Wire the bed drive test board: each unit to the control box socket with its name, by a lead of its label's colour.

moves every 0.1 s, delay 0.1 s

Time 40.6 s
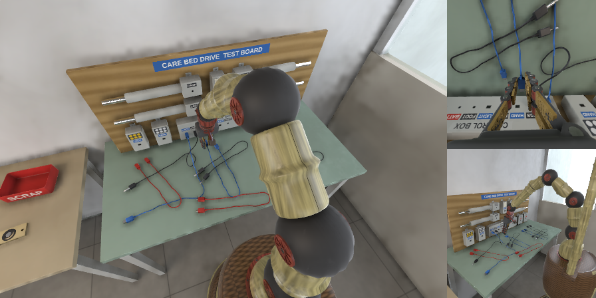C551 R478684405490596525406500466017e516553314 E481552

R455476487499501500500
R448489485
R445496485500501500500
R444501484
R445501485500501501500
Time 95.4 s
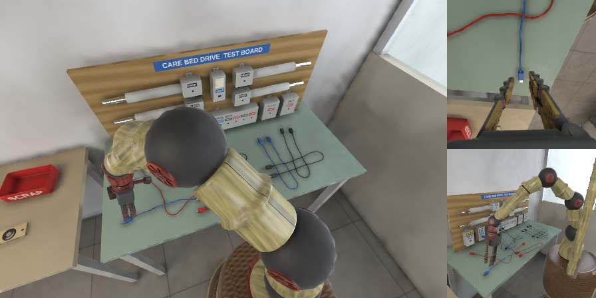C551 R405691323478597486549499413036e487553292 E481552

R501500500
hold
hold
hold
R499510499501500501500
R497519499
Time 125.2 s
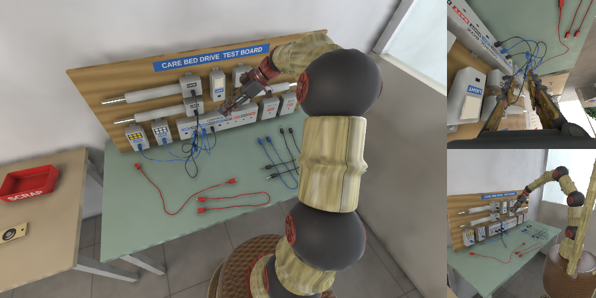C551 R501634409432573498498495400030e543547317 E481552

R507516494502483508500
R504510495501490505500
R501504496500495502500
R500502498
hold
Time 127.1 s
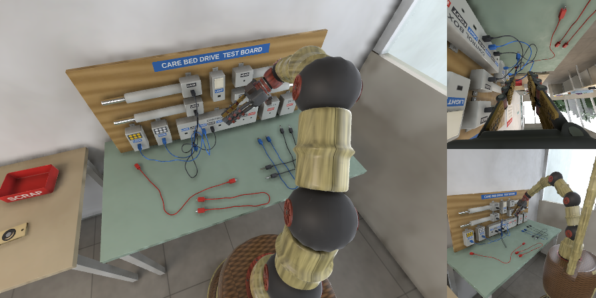C552 R504643405425563481523499403030e545553324 E481552

R486490484498532489500
R486490484498533489500
R486490484498534488500
R486492484498534489500
R484495486497533490500
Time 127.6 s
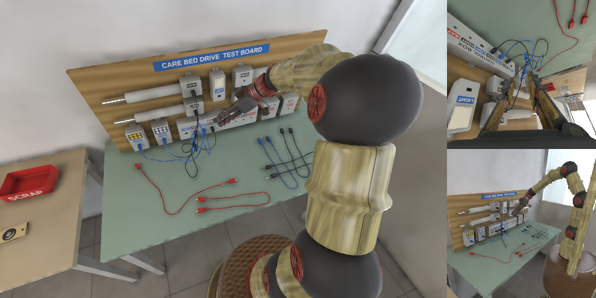C551 R497638398438576518468496405030e539538294 E481552

R483499488496532491500
R482502492496529493500
R482505494496526495500
R483508496495524496500
R482509497495523496500
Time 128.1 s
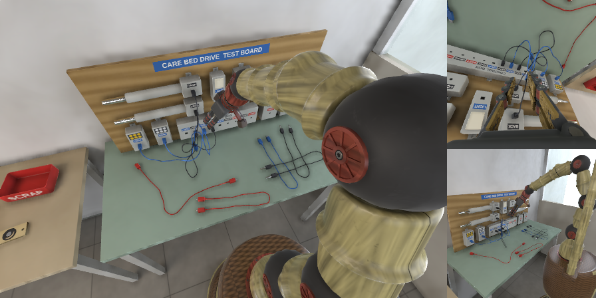C551 R488638393465585539424499435030e535532276 E481552

R481511497495523497500
R483514499496520498500
R487518503498515499500
R493521506499509499500
R496521507
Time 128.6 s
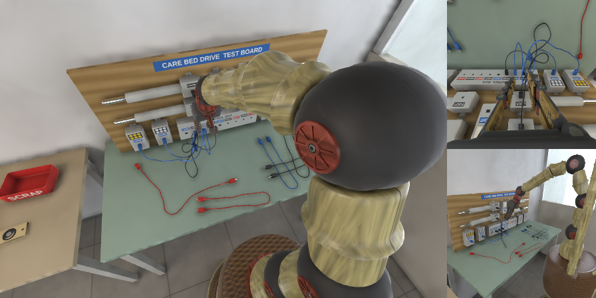C551 R479644393485590542406500466030e529533282 E481552

R498520508
R499520507
R499515506500500500470
hold
hold
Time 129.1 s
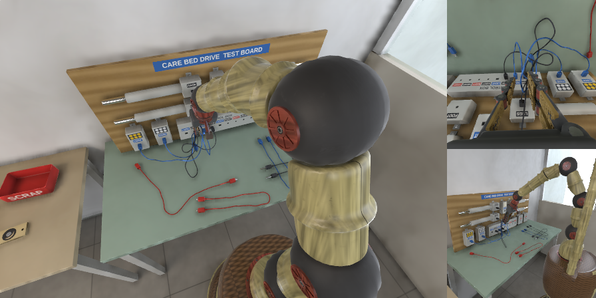C551 R477654397487590541405500469030e525536289 E481552

hold
hold
hold
hold
hold
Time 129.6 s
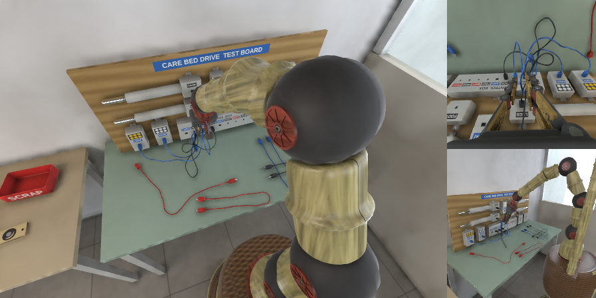C551 R477654397487590542405500469015e525536290 E481552

hold
hold
hold
hold
hold
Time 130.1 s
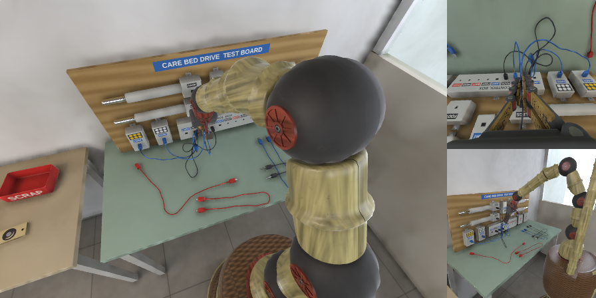C551 R477654397487590542405500469002e525536290 E481552

hold
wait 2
R502501500
hold
hold
R501500499
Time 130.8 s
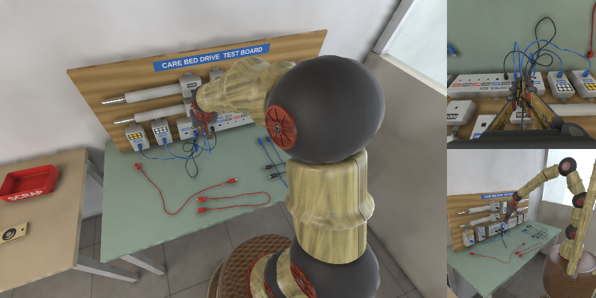C551 R477654398487590542405500469002e525536290 E481552

hold
R501498499499500500500
R501488498496504500500
R501477497492508499500
R501470495490511498500
R501470494488512497500
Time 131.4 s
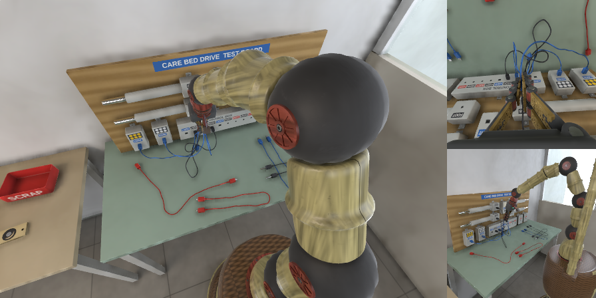C551 R477648397490593536403499476002e525535289 E481552

R501471490488513498500
R500475485488514498500
R499483477489515499500
R498492471490516500500
R499499467492515500500
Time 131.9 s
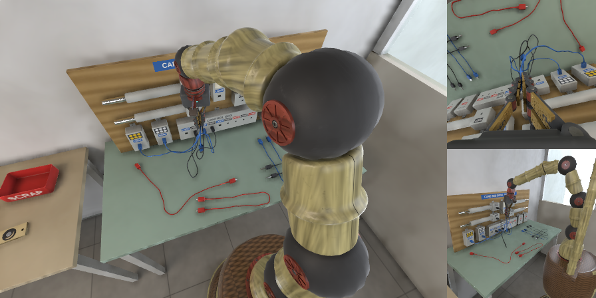C551 R477636391499598519400499497002e524534290 E481552

R499503467494513500500
R497506467495511500500
R496506468495510501500
R496507468495509501500
R495507468496508501500
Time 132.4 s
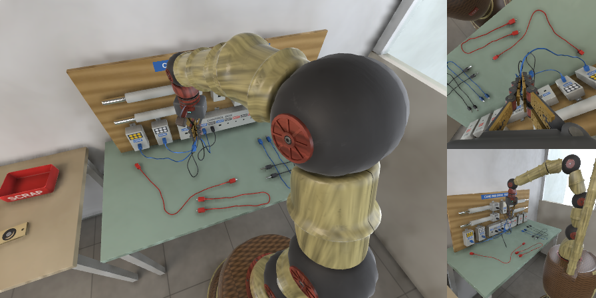C551 R475638373501600508402500521002e525533284 E481552

R494507468496507501500
R493507468497506501500
R492508470497505501500
R491509470498504501500
R491508470498504501500
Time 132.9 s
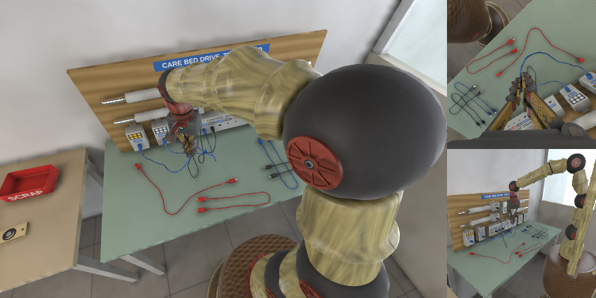C551 R470641357501600503405500532002e526531278 E481552

R492508470498503501500
R492508472498503501500
R494507477498502501500
R497504486
hold
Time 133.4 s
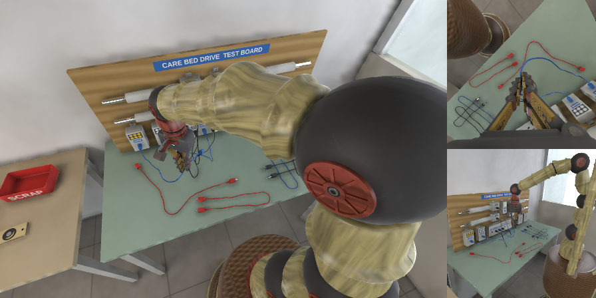C551 R466645344500600500407500537002e528531274 E481552

R500500499
hold
R501500499
hold
hold
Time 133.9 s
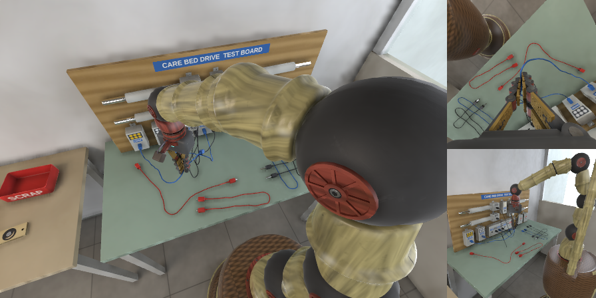C551 R466645344500600500407500537002e528531273 E481552

R511504506
R520507513
R526510518
R526510518
R525511518
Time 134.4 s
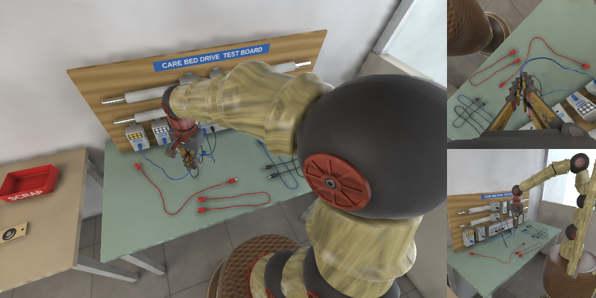C551 R473648349499600500407499537002e529531274 E481552

R524512519
R522513521
R520513521
R518513521e495501518
R516512519
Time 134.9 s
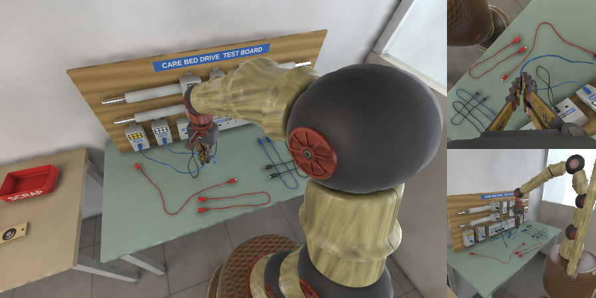C551 R484654360499600499407500537002e528532280 E481552

R510508511
hold
R501500499
hold
hold
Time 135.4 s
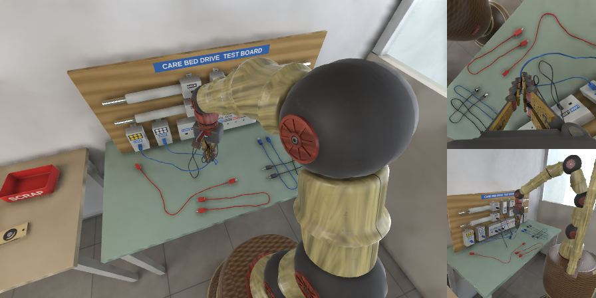C551 R487657364500600500407500537002e527534284 E481552

hold
hold
hold
hold
hold
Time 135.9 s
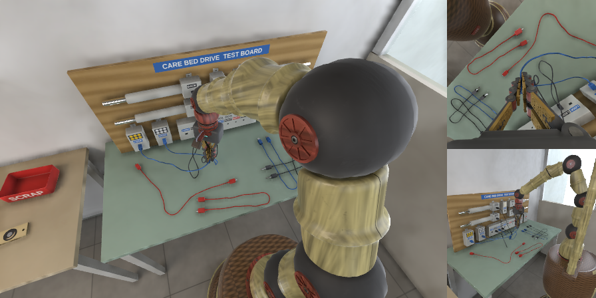C551 R487657364500600500407500537002e527534284 E481552

hold
hold
R496500492500497500500
R490500485500493500500
R487500480500491500500
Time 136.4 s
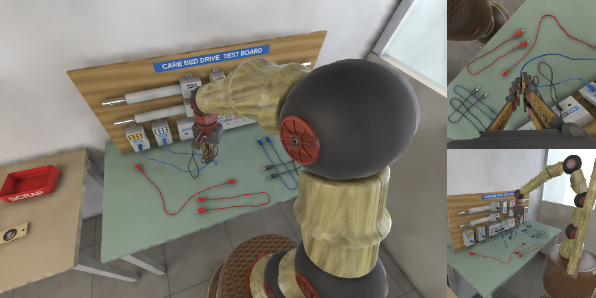C551 R486658362500600500406500534002e527534284 E481552

R487500481500490500500
R488500481499490500500
R488501481499491500500
R489500483500492500500
R491500486500493501500
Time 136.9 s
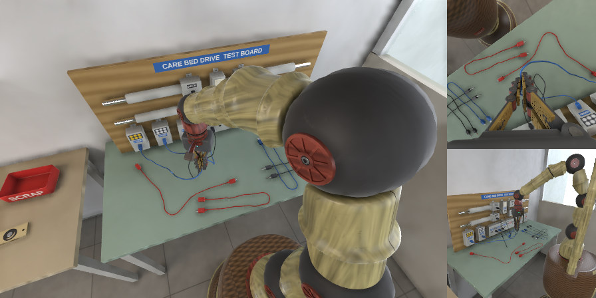C551 R479658353501600500402501518002e527533279 E481552

R495500491
hold
hold
R502501500500500500500
hold
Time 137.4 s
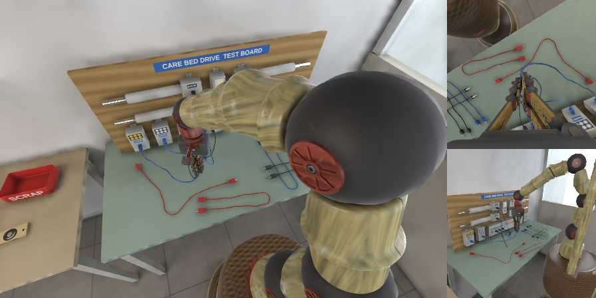C551 R477657350500600500401500513002e527532278 E481552

R501500499
R501500499
hold
hold
R501497510
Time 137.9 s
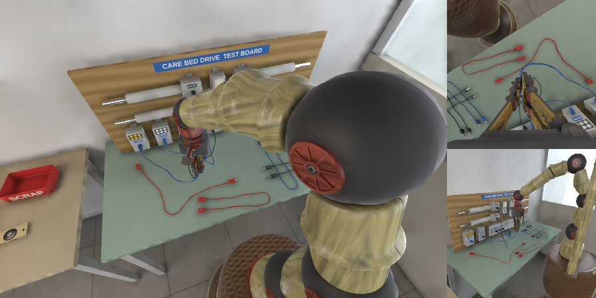C551 R477657350500600500401500513002e527532278 E481552

R501492521500501500500
R500490528500502500500
R500490529500502500500
R500489527501503500500
R500486527502505500500
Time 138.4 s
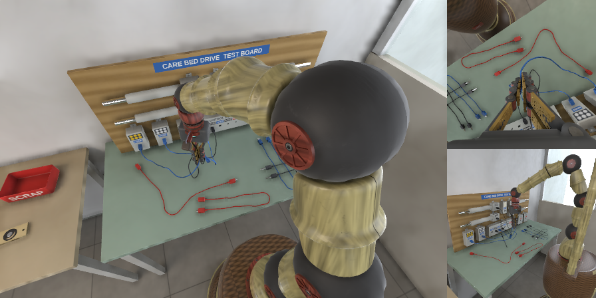C551 R477654360500600499401500515002e525533283 E481552

R501482524502508499500
R500479521503511499500
R500476516504514498500
R501473513504516498500
R501472510505517498500
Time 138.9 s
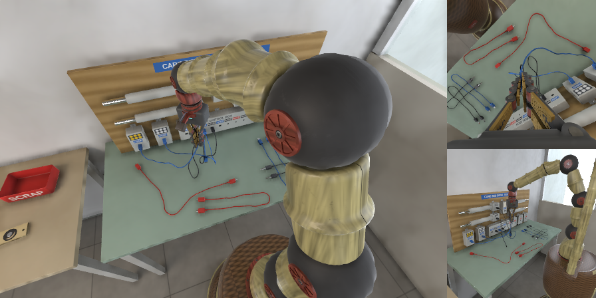C551 R476643372502600504406501534002e524534287 E481552

R500472508505517498500
R500472507505518498500
R500474507504518498500
R501478507503515498500
R501483505503511498500
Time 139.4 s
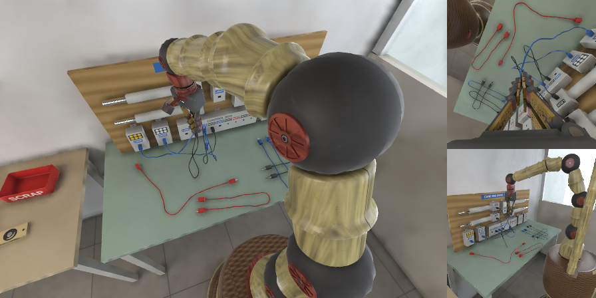C551 R476628377508599510421500561002e524533285 E481552

R501491502502506499500
R501497500
hold
hold
hold
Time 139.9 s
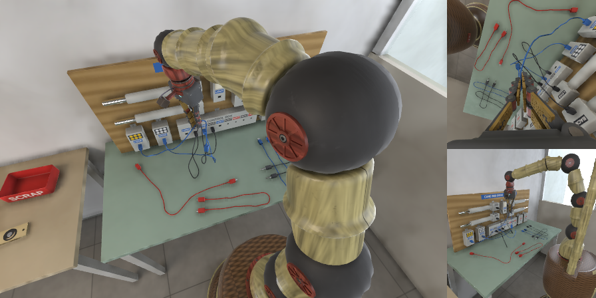C551 R476625378510599511426500567002e524532285 E481552

hold
hold
hold
hold
hold
